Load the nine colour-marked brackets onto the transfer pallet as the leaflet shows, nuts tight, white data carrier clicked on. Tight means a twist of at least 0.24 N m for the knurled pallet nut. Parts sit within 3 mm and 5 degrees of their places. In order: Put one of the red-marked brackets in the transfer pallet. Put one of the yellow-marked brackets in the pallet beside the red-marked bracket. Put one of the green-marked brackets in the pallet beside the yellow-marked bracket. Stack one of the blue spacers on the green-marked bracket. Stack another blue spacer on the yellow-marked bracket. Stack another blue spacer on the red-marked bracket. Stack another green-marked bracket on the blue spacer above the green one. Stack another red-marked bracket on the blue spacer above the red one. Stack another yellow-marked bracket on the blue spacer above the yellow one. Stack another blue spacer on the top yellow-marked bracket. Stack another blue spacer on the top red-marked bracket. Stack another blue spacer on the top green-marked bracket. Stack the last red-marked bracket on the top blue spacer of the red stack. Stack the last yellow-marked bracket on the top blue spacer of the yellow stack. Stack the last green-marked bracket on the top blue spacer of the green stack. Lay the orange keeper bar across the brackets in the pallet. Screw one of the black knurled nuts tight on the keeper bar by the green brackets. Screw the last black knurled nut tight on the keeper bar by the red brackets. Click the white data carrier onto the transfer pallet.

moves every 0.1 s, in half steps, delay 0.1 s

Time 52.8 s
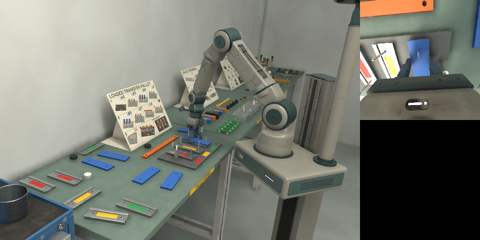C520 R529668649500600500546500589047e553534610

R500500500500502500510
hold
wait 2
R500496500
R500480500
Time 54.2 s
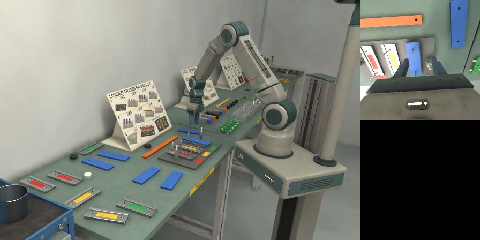C520 R527651661500600500543500590063e558530611

R485532602500486500500
R486536600500486500500
R487538599500488500500
R487538588502488501500
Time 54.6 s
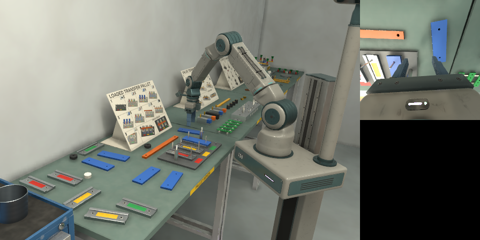C520 R525656680500600500535500594063e556540621

R489538573502490501500
R492532551502494501500
R496526531
R496516514501498503500
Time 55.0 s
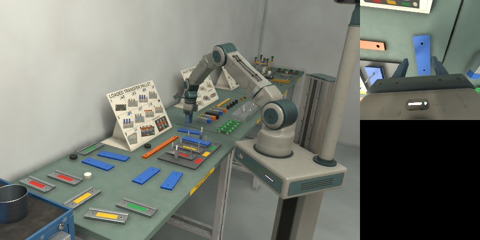C520 R523664696500600500529500596063e555554633

R500506504
R502500501500500500500
hold
hold
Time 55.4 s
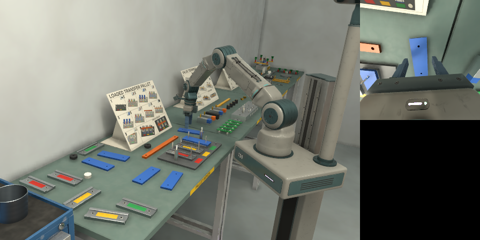C520 R523666697500600500528500596063e555555633

hold
R501514498
R499530497
R499540497
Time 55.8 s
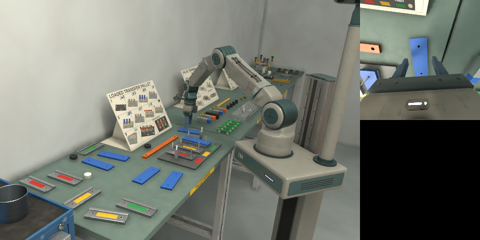C520 R522666697500600500528500596063e555556633

R500536500
R501524498
R500512500
hold
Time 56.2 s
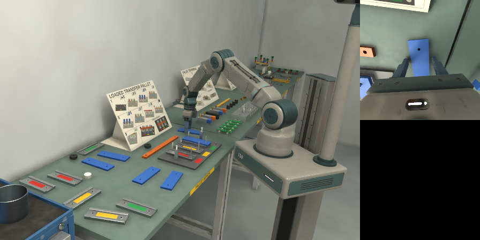C520 R522674696500600500528500596063e554560635

hold
R500500500500500500460
R501500498500500500460
R501500498500500500460
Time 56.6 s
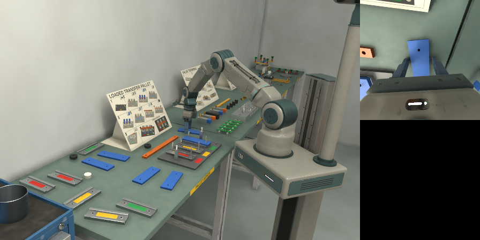C520 R522674696500600500528500596047e554560635

R498500499500500500490
R498496499500500500490
R500476500500500500490
R500450500
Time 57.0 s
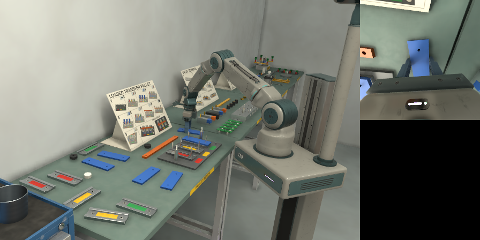C520 R522674696500600500528500596047e554560635

R501418498
R500400494
R499402471500502500500
R498420443500504500500
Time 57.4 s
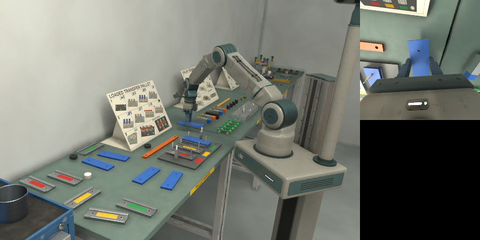C520 R522660696500600500528500596047e556551631

R496446412500508500500e499428430
R495468394498510499500
R495488383498510499500
R496498381500510500500
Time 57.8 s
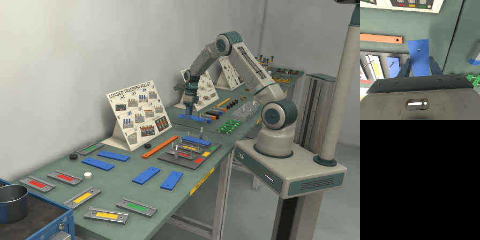C520 R521648680499600500533500595047e557537618

R496502381500510500500
R494504380498510499500
R494506380498510499500
R495508383498510499500
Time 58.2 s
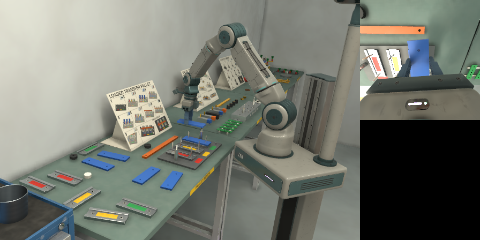C520 R520648656499600500539500592047e557527605

R495514392500508500500
R496522405501508498500
R497528434
R498528462498504499500
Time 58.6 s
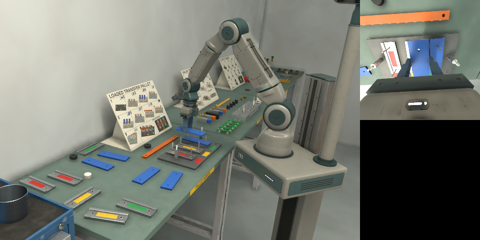C520 R519651634500600501545499589047e556523593

R499520487
hold
hold
hold
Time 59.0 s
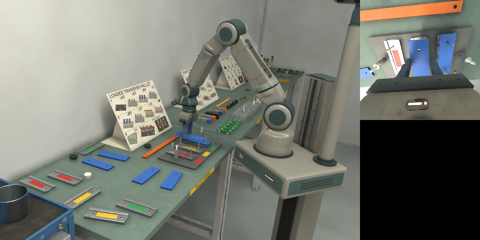C520 R519655629500600500547500588047e554524592

hold
R499504502
R500508500
R500512500
R500512500
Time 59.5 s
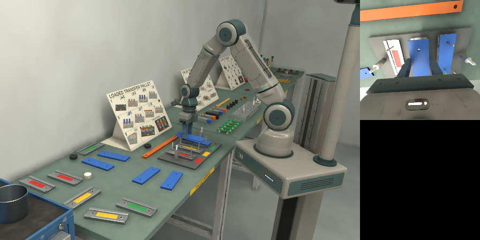C520 R519656629500600500547500588047e554525593

R498512499
R498512499
R500512500
R500512500
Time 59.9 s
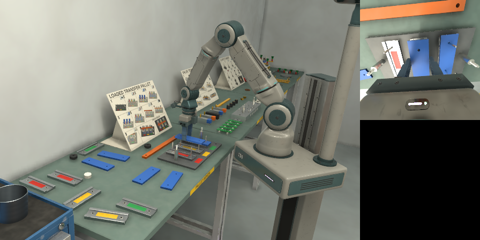C520 R518658629500600500547500588047e552527594

R500512500
R500512500
R500512500
R500512500
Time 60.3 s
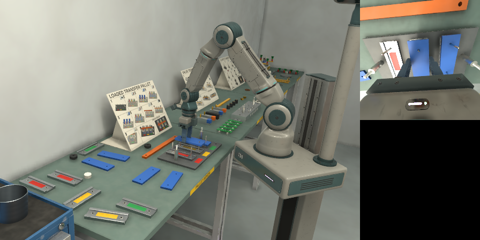C520 R518661629500600500547500588047e551528595

R500512500
R500512500
R500510500
R500510500
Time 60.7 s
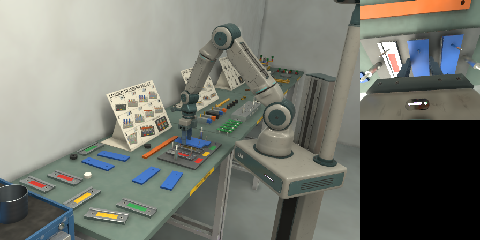C520 R518664629500600500547500589047e549529596

R500512500
R500512500
R500512500
R500512500
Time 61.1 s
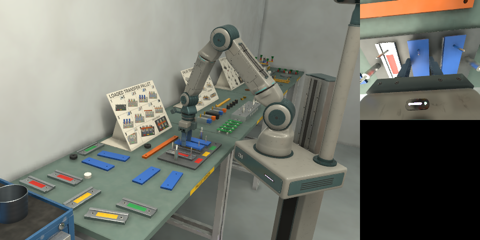C520 R518666629500600500547500589047e548531597

R500512500
R500508500
hold
hold
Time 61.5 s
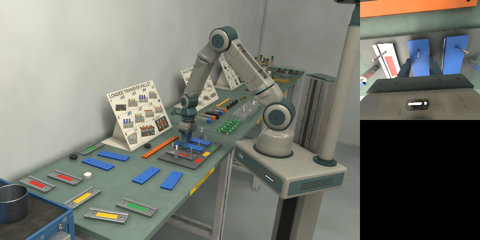C520 R518668629500600500547500588047e547532598

R500500500
hold
R500500500500500500510
hold
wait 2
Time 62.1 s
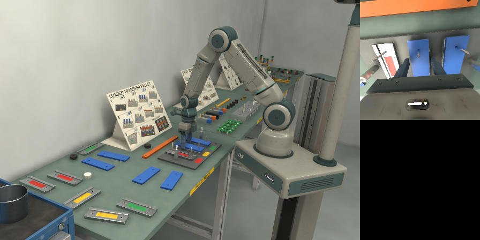C520 R518668629500600500547500588057e547532598

R500496500
R500478500
R500454500
R500424500
R500408496
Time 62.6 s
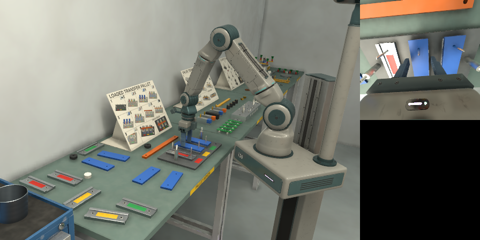C520 R518664629500600500547500588057e549529596

R496412479500508500500
R493430454500518500504
R487460423500536500500
R482486399500554500503
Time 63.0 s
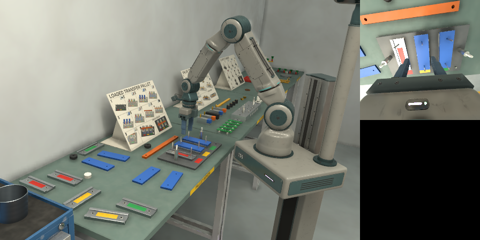C520 R518647625500600500552500586061e558520587

R480510383500564500500
R477522380500566500500
R479528380500568500500
R478528382500568500500
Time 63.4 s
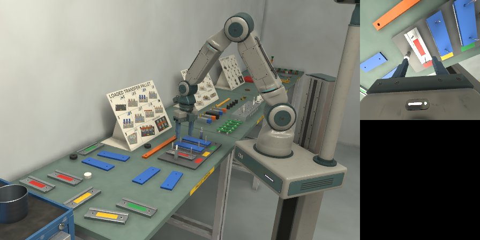C520 R514647603499600500581500558064e557518572

R480528381500568500500
R480530381500568500500
R480532383500568500500
R478536387500566500500
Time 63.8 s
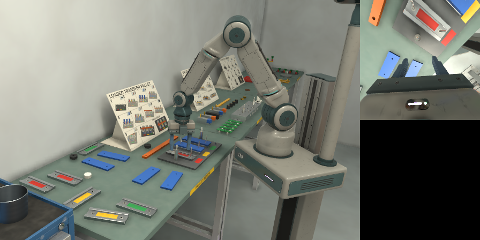C520 R509653579500600501599500514064e553521555

R482542399500558500500
R486546420500546500500
R490542450497528501500
R496536474497514501500
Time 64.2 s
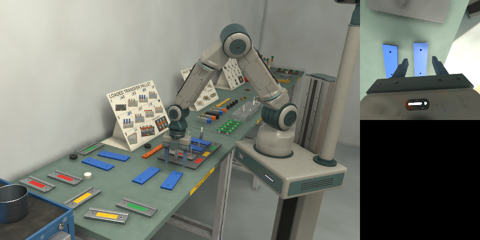C520 R505661559501600501597500474064e549529539

R499520493
hold
R500500500
hold
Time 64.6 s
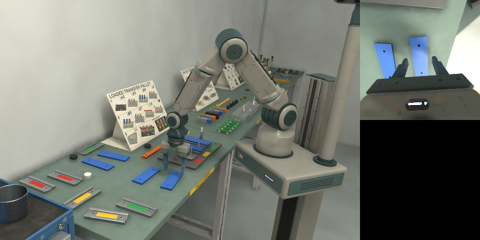C520 R505666555500600500595500468064e547532537

hold
R500514500
R499530502
R498538504
